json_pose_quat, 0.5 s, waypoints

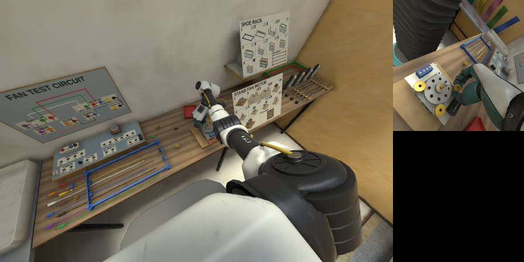R 490 -309 892, 0 0 -100, -32 95 0, 13, tips 15 34 124, 24 62 125, 7 62 125, -10 42 56, -22 42 51. Base. Head -29 55. Camera 54 -37 1553, 50 -28 -82, -49 -87 0
{"arm": {"position": [0.490, -0.309, 0.892], "rotation": [0.002, -0.163, 0.987, -0.001], "gripper": 0.013, "thumb": [0.015, 0.034, 0.124], "index": [0.024, 0.062, 0.125], "middle": [0.007, 0.062, 0.125], "ring": [-0.010, 0.042, 0.056], "little": [-0.022, 0.042, 0.051]}, "base": [0.000, 0.000, 0.000], "head": [-0.507, 0.958]}

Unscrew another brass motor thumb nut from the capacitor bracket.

{"arm": {"position": [0.491, -0.309, 0.892], "rotation": [0.001, -0.107, 0.994, 0.000], "gripper": 0.017, "thumb": [0.015, 0.031, 0.124], "index": [0.024, 0.065, 0.125], "middle": [0.006, 0.065, 0.125], "ring": [-0.010, 0.043, 0.056], "little": [-0.021, 0.041, 0.052]}}
